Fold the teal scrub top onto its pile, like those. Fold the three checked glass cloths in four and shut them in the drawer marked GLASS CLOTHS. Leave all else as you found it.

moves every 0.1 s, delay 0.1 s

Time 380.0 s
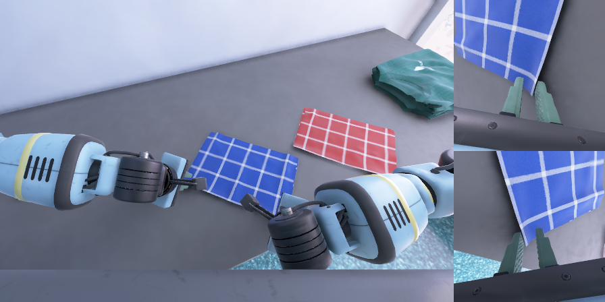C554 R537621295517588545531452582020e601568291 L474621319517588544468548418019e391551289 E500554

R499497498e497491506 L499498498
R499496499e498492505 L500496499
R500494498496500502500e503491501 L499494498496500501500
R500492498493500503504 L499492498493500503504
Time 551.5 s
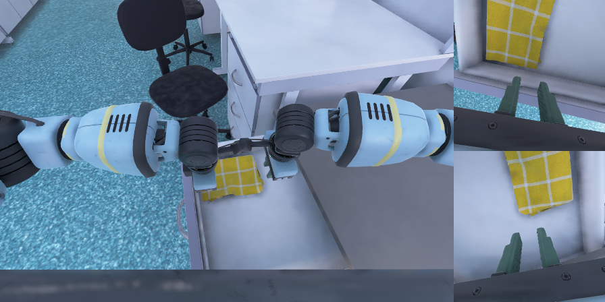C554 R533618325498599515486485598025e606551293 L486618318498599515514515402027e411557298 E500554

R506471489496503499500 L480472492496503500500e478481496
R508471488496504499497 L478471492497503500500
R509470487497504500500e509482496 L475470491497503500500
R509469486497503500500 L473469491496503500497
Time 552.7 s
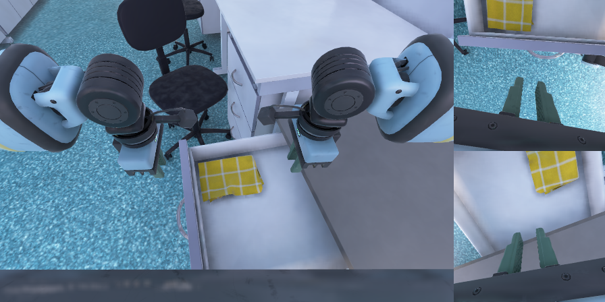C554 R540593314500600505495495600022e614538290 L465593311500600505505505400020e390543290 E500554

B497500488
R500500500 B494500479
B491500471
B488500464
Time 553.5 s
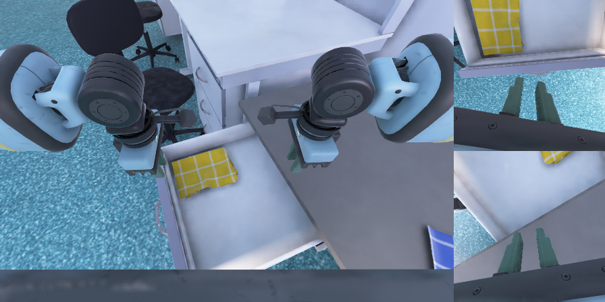C554 R540593314500600505495495600022e614538289 L465593311500600505505505400020e390543290 E500554

B479500432
B478501428
B477501425
B476501422
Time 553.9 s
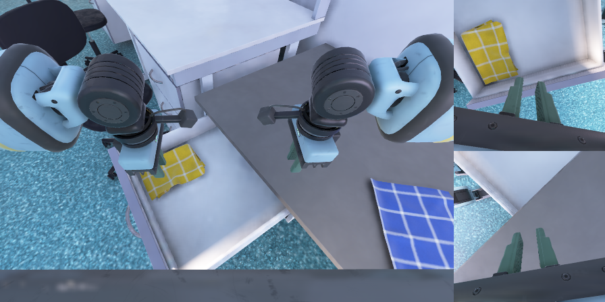C554 R540593314500600505495495600022e614538290 L465593311500600505505505400020e390543290 E500554

B475501420
B475501419
B475501418
B475501420
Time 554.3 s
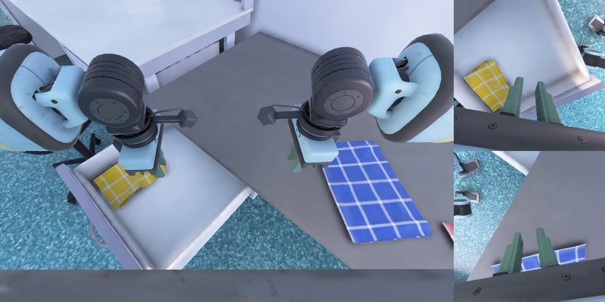C554 R540593314500600505495495600022e611538295 L465593311500600505505505400020e388543288 E500554

B476501421
B477501424
B478501427
B479500431
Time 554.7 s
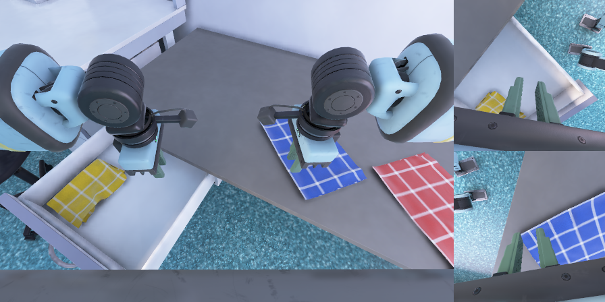C554 R540593314500600505495495600022e614538290 L465593311500600505505505400020e390543290 E500554

B480500436
B482500442
B484500448
B486500455
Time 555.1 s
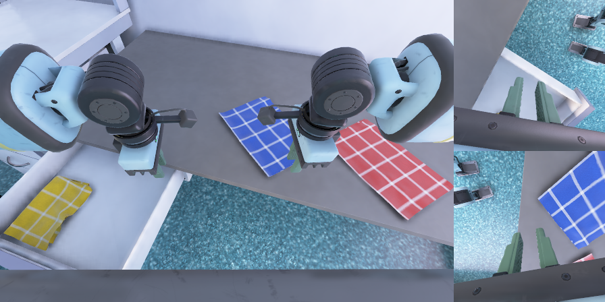C554 R540593314500600505495495600022e612538293 L465593311500600505505505400020e389543289 E500554

B488500462
B490500469
B493500477
B496500486
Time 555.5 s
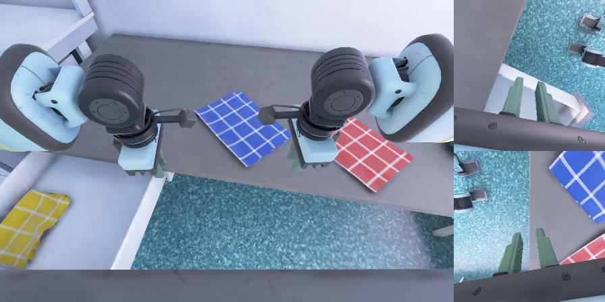C554 R540593314500600505495495600022e614538290 L465593311500600505505505400020e390543290 E500554

hold
hold
hold
hold
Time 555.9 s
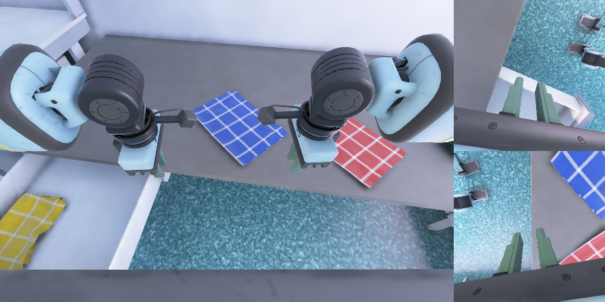C554 R540593314500600505495495600022e614538290 L465593311500600505505505400020e390543290 E500554

hold
R500500522500496500497 L518500514500496500500
R500501543499492500495 L536501528499492500496
R500503550499491500500 L543502533499491500500
R500503547500491500500 L540503530500491500500
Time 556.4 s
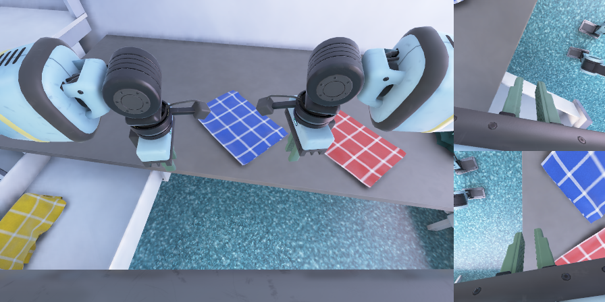C554 R540594326500600504488496599017e609539293 L475594318499600504512504401016e404543297 E500554

R499502543500491500500e481499511 L536503527500491499500
R499503540500490500496e480498511 L534504526500491499497
R500505539500490500500 L532505525500491499500
R500506536500491499500 L530506523500491500500
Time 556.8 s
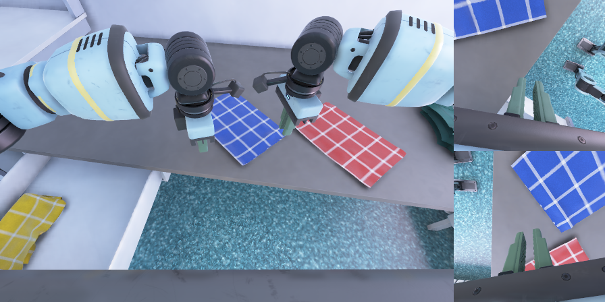C554 R540595343499600503476497597013e603539296 L489595329500600503524503403013e417544302 E500554

R500506532500491499500 L527506521500491500500e534499506
R499506528500491500497 L524506518500491500497e531499504
R500508525500491500500 L521507516500490499500e526501502
R500509522500491500500 L519509514500491499500
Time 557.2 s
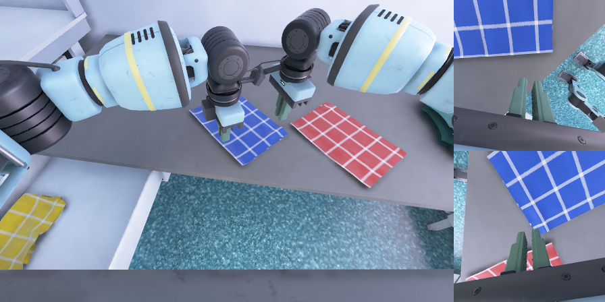C554 R540597357499600501462499593009e593540300 L501597338499600502538502407010e432544305 E500554

R500509519500491500500 L516509513500491500500
R500510516500491500500 L513509510500491500500
R500510512500491499500 L510510507500491499500
R499511509500491499503 L507511506500491499497
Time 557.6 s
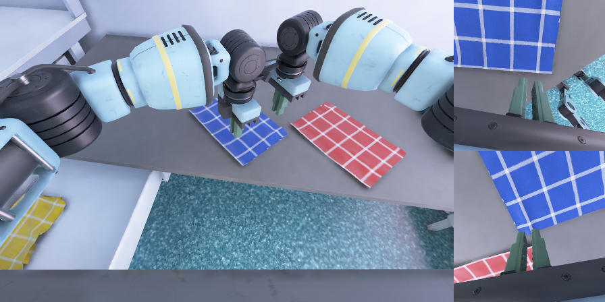C554 R540602366499600500448500586009e584543303 L509602344500600500552501414010e443547305 E500554

R499514505500492500503 L504513504500492500500
R500517502500494500495 L502517501500495500500
R501524501 L501525500
R500529500 L500529500500499500500
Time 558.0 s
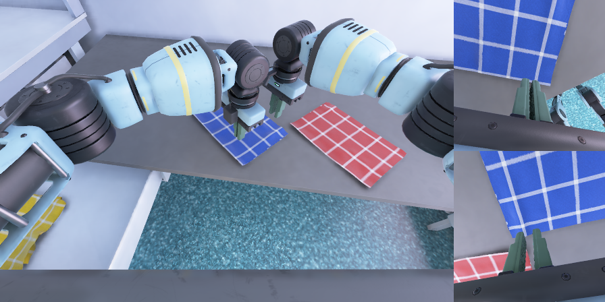C554 R540609368500600500439500580004e581547303 L511609346500600500560500420003e446551304 E500554

R499520500 L500520500
R500507500
hold
hold
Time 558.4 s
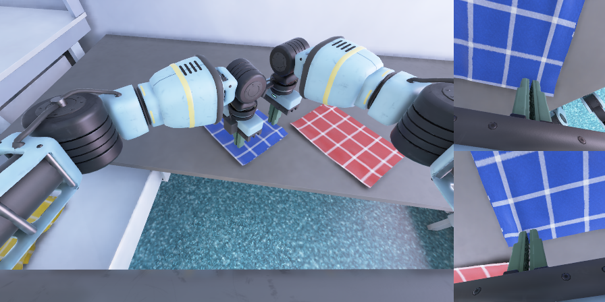C554 R540616368500600500439500580004e580550303 L511616346500600500561500420003e447554303 E500554

hold
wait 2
R500506500 L500507499
R500513500 L500514499
R500517500e496505500 L500518499
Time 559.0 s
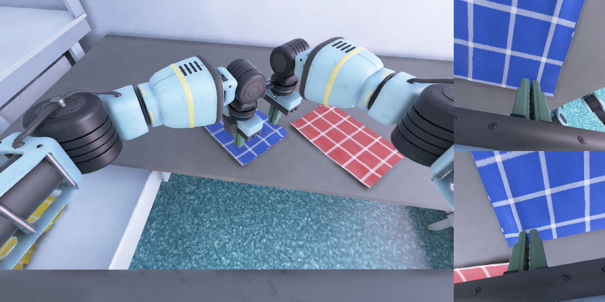C554 R540618368500600500440500580004e579552303 L511618345500600500561500420003e447556303 E500554

R500515500 L500516500
R500508500 L500509500
hold
hold
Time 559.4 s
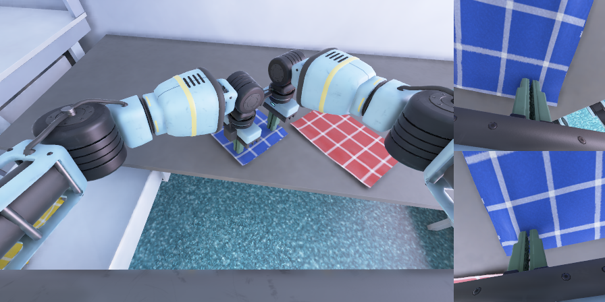C554 R541623368500600500440500580004e578553303 L511623345500600500561500420003e448558302 E500554

hold
R500501500 L500501500
R500502500 L500502500
R500503500 L500503500
R500503500 L500503500
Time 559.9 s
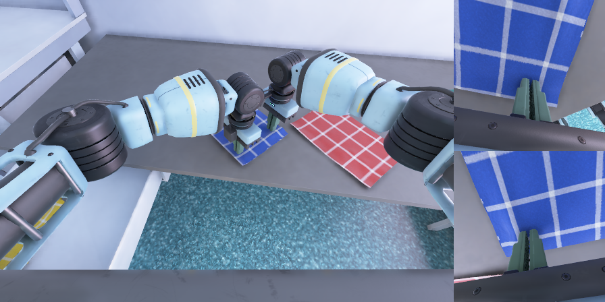C554 R540623368500600500440500580004e578553303 L511624345500600500561500420003e448558302 E500554

R500502500 L500502500
R500502500 L500502500
hold
hold
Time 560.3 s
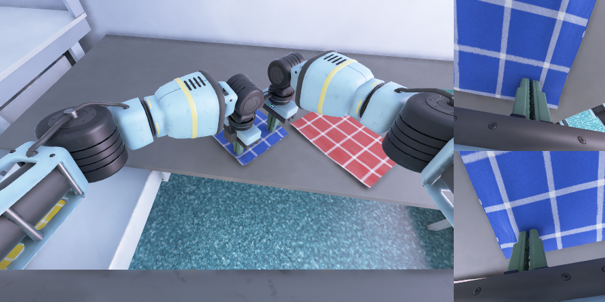C554 R540624368500600500440500580004e578554303 L511625345500600500561500420003e448559302 E500554

hold
R499500498500501500500 L499501499500501500500
R498501495500503500500 L496502498500503500500
R497502492500504500500 L494502497500504500500
R496503491500505500500 L492503496500505500500
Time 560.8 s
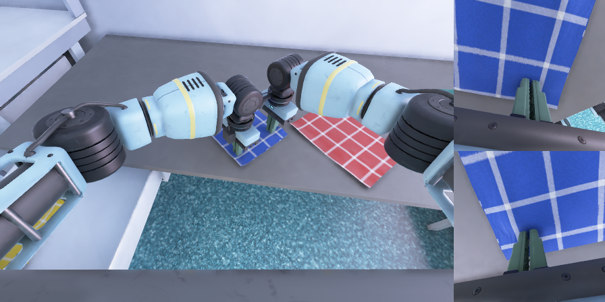C554 R540625366500600500442500582004e580554302 L509625345500600500558500418003e446559302 E500554

R496503490500506500500 L491503495500506500500
R496503489500506500500 L490502495500506500500
R495503487499506500500 L490503495500507500500
R495503486499507500500 L489503495499507500500
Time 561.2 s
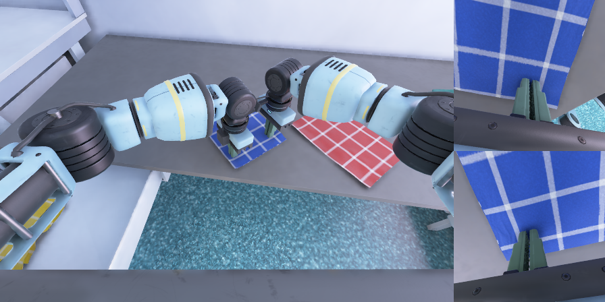C554 R538625361500600500450500587004e583554302 L506625343501600501550500413003e440559303 E500554

R494503486499508500500 L489503495499507501500
R494503485499508500500 L488503495500508501500
R494503484500508500500 L488503494500509500500
R494503483500508500500 L488503494499508500500
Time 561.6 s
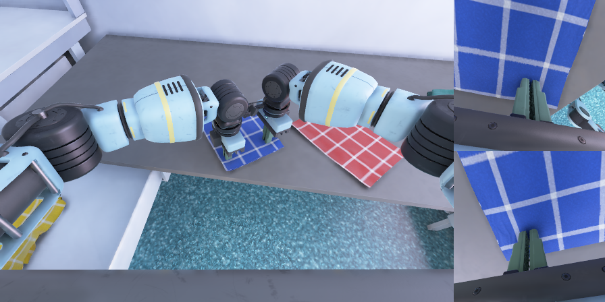C554 R535625356500600500460500591004e586555301 L502625341500600501541501409003e436559303 E500554

R493502483499508501500 L488503494499508500500
R493503483499509501500 L488503494500509501500
R492503483499509500500 L487503494500509501500
R491503482499509500500 L487503494500509500500
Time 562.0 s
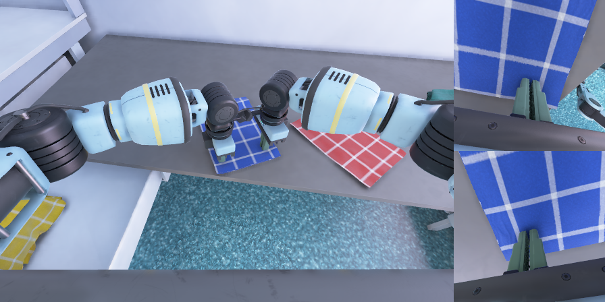C554 R532625348500600501473499596004e589555300 L496625338500600501527501404003e428559302 E500554

R492503483499509500500 L488502494499509500500
R492503483499509500500 L489503494499509501500
R492503482499508500500 L489503494500509501500
R491503482500508500500 L488502494500509500500
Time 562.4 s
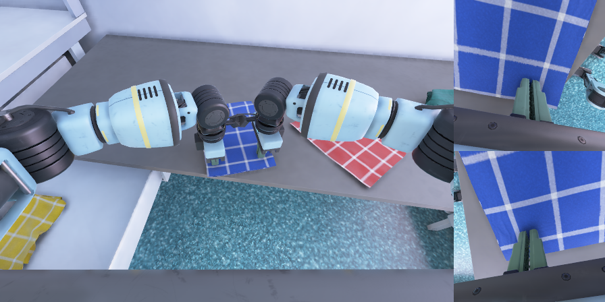C554 R528625341500600500486500599004e591556299 L491625335500600500514500401003e423559301 E500554

R491503483500509500500 L489502495500508500500
R491503483499508500500 L490503495500508500500
R492502484499508500500 L490503495499508501500
R492503485499508500500 L490503495499508501500
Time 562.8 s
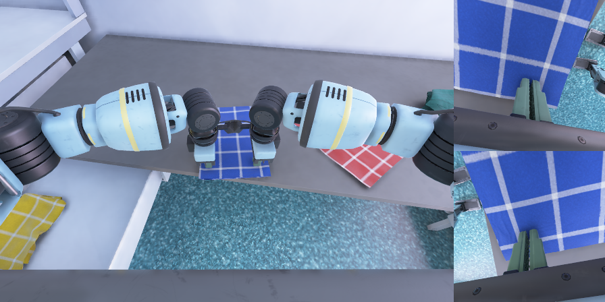C554 R524625334500600501499499600004e591558299 L487625333501600500501500400003e418559300 E500554

R492503486499507500500 L491503495500507500500
R492503486499506500500 L492503495500507500500
R492502486500506500500 L492503496500507501500
R493503488500506500500 L493503496499506501500
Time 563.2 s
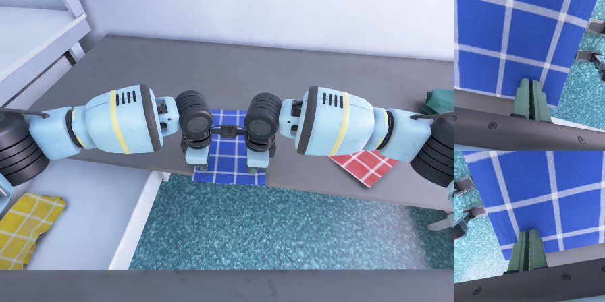C554 R521625329500600500508500600004e591559299 L485625331501600501492501400003e415559299 E500554

R494503490499505500500 L494503496499505500500
R494502490499505501500 L494502497500505500500
R495503492 L495503498
R498503496500501500500
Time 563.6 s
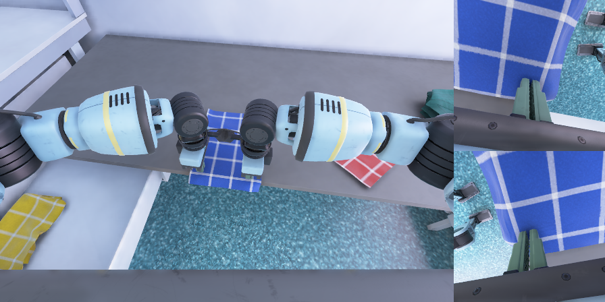C554 R519625324500600501516500599004e590560298 L482625330501600500484501401003e412558299 E500554

hold
hold
R500503500499500500500
hold
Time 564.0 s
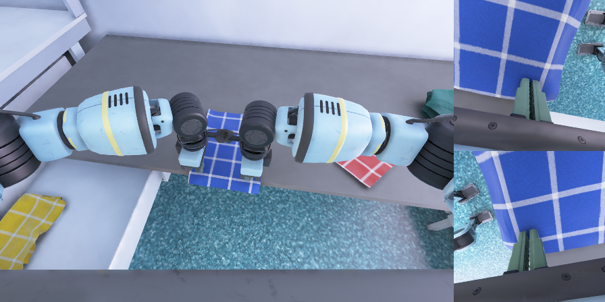C554 R518625324500600501516500599004e590560298 L482625330501600500484501401003e412558298 E500554

hold
hold
hold
hold
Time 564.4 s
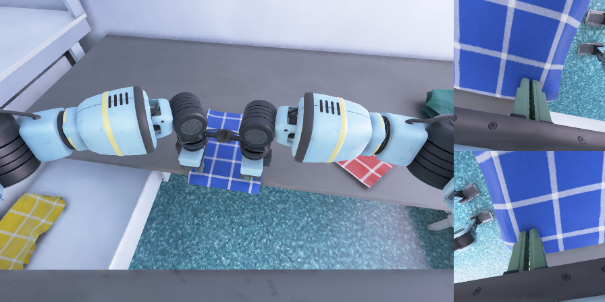C554 R518625324500600500516500599004e590560298 L482625330501600500484501401003e412558299 E500554

hold
R500501500500500500504 L499501499499501501504
R500492499 L499493499
R501483499500500500504 L499484499500500501505
R501482499504500499500 L499482498505500499500
R500486499509499498504 L499487497510501498503
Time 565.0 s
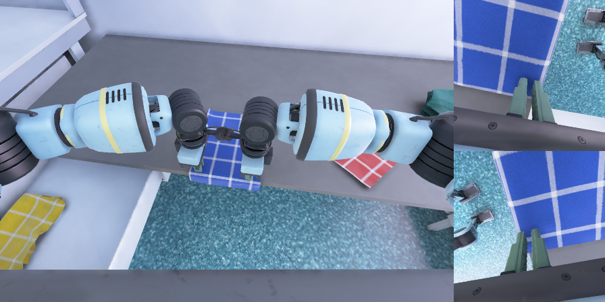C554 R519621323500600500516500599009e591558298 L482621329500600500484500401009e412556299 E500554

R500490496513499498500 L498490496513501498500
R501491494515499498503 L498491495514501498504
R502492492515499498500 L498492493515501497500
R502493491515499498504 L497493491516501497504
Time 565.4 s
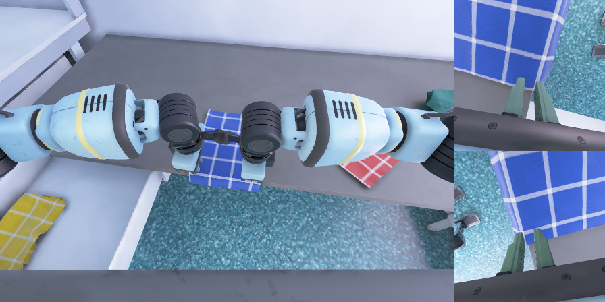C554 R519616321503598521515478597016e593555299 L481616327503598521482521404016e404554296 E500554

R501494489516499498500 L497494489516501497500
R501495488516499498504e495497502 L497494488515501497504e487500493
R501496488515499497500 L497495489515501497500
R501496489515499497508 L497496490515501497508
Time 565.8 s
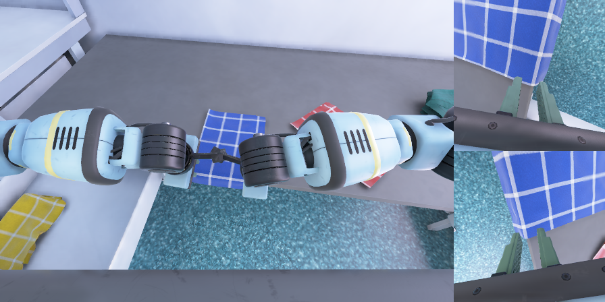C554 R520613317506590544512455589024e592554299 L479613323508589544483545412024e398555293 E500554

R501497489516499498500 L497498490515501497500
R501499490516499498510 L496498491516501497510
R501501491515499498500 L497500492516502497500
R500502491515499499510 L497502492515502496510
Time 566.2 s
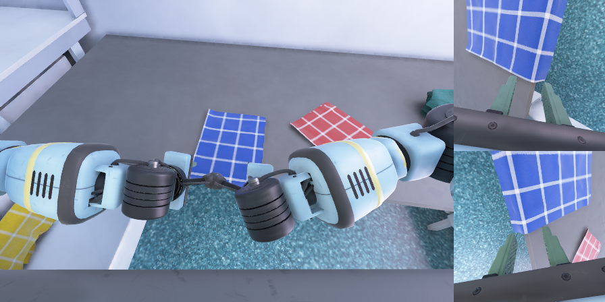C554 R520612312508576564509435576042e587557300 L478612319513576564484565426042e394560289 E500554

R500504491516499499500 L497504492515501496500
R500506491516499498510e480511501 L497505491516501496510e497517491
R500507492514499498500e479509502 L497506492515501497500
R498509490512499499500e459484510 L497507493513501497500
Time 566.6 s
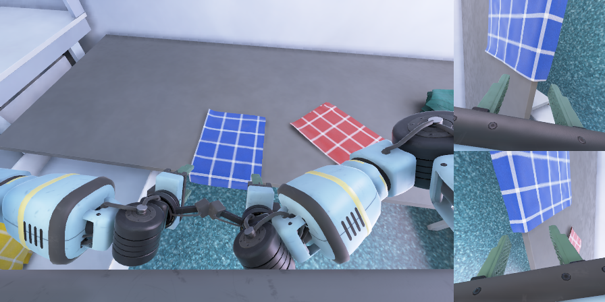C554 R520614308508559581506419558062e579562300 L476614315518559579487581443062e392567284 E500554

R499510490512499499510e430456515 L497508494513501497510
R502509493513500498500e413452506 L497509494513500497500
R504508496512500498500e417465493 L497509493511501497500
R503504498507501499500e449482491 L499505495507501498500
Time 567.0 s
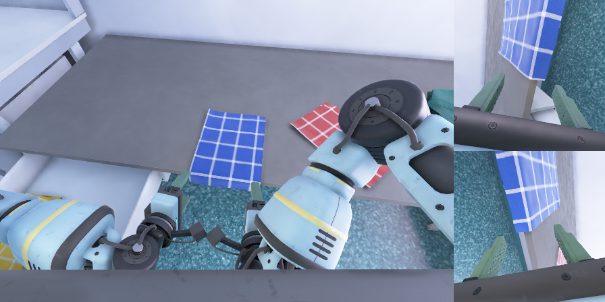C554 R520618304507544590504410544072e554549304 L475617312520544588490590458072e392573281 E500554

R502501500502501499500
hold
hold
R498509507500500500507e507507502 L503508508500500500506
